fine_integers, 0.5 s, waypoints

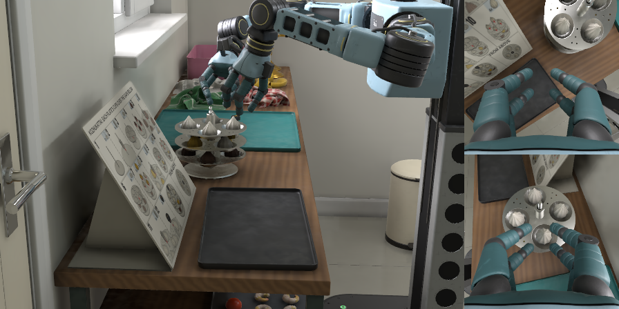R 529 59 179, 15 67 -73, 98 -18 4, 26, tips 18 -22 131, 19 20 131, -19 21 130, -19 -21 130. L 458 308 221, 28 -20 -94, -57 -82 0, 26, tips 19 21 131, 19 -21 131, -19 -21 131, -19 21 131. Base. Camera 400 1782 564, 5 -95 -30, -100 -5 1
52877,5887,17913,-19618,-16595,-8126,2583,1845,-2199,13067,1857,2004,13097,-1857,2106,13035,-1857,-2113,13033,45844,30815,22091,28561,-8973,5008,2574,1884,2084,13138,1857,-2109,13130,-1857,-2085,13092,-1857,2108,13093,0,0,0

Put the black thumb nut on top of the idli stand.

51093,-14753,14886,-16978,-23141,-4352,2743,1845,-2156,13133,1857,2194,13077,-1857,2186,13134,-1857,-2184,13132,45871,30817,22106,28568,-8972,5014,2557,1884,2088,13135,1857,-2116,13125,-1857,-2094,13087,-1857,2117,13088,-1,18,0
